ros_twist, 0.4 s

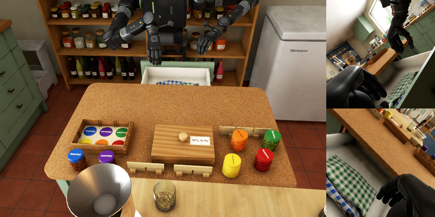R 509 7 887, 7 2 -100, 97 23 7, 40, tips 15 19 124, 21 74 125, 4 75 125, -13 75 122, -28 77 109. L 404 236 883, 44 -33 -84, -67 51 -55, 8, tips 16 -38 122, 21 -59 124, 4 -62 124, -12 -63 122, -28 -66 109. Base. Camera 1708 183 1590, -75 -10 -66, -10 99 -3

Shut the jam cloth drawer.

right_twist: {linear: {x: 0.000, y: 0.000, z: 0.000}, angular: {x: 0.00, y: 0.00, z: 0.00}}
right_gripper: {position: 0.040}
right_thumb: {thumb_x: 0.000, thumb_y: 0.000, thumb_z: 0.000}
right_index: {index_x: 0.000, index_y: 0.000, index_z: 0.000}
right_middle: {middle_x: 0.000, middle_y: 0.000, middle_z: 0.000}
right_ring: {ring_x: 0.000, ring_y: 0.000, ring_z: 0.000}
right_little: {little_x: 0.000, little_y: 0.000, little_z: 0.000}
left_twist: {linear: {x: -0.027, y: 0.007, z: -0.020}, angular: {x: -0.09, y: -0.13, z: -0.06}}
left_gripper: {position: 0.012}
left_thumb: {thumb_x: 0.001, thumb_y: 0.000, thumb_z: 0.000}
left_index: {index_x: 0.000, index_y: 0.001, index_z: 0.001}
left_middle: {middle_x: 0.000, middle_y: 0.005, middle_z: -0.002}
left_ring: {ring_x: 0.000, ring_y: 0.006, ring_z: 0.000}
left_little: {little_x: 0.002, little_y: 0.005, little_z: 0.000}
cmd_vel: {linear: {x: 0.000, y: 0.000}, angular: {z: 0.000}}
